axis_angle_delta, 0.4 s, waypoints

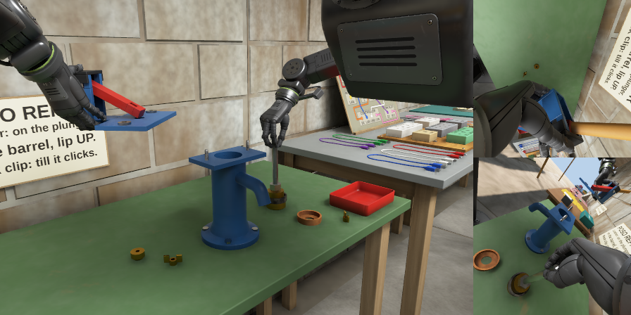R 546 -144 184, 1 -1 -100, -16 99 -1, 4, tips 15 34 103, 19 46 103, 5 54 104, -8 34 48, -18 34 44. L 517 333 349, 75 -66 -7, 12 3 99, 81, tips 13 10 103, 19 -95 102, 4 -94 105, -10 -96 100, -24 -82 89. Base. Camera -193 462 414, 81 -52 -27, -55 -84 -2

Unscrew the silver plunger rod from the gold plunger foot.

right position: -0.1 0.1 0.2; rotation: 0.06 0.03 1.00 11.8; gripper: 0.3; thumb: 0.0 -0.1 0.0; index: 0.0 0.0 0.0; middle: 0.0 0.1 -0.1; ring: 0.0 0.0 0.0; little: 0.0 0.0 0.0
left position: -0.2 0.0 0.3; rotation: -0.77 0.40 -0.49 1.8; gripper: 7.7; thumb: 0.3 -4.3 0.0; index: -0.2 4.7 0.4; middle: 0.0 3.2 0.0; ring: 0.1 2.2 0.5
base: 0.0 0.0 0.0
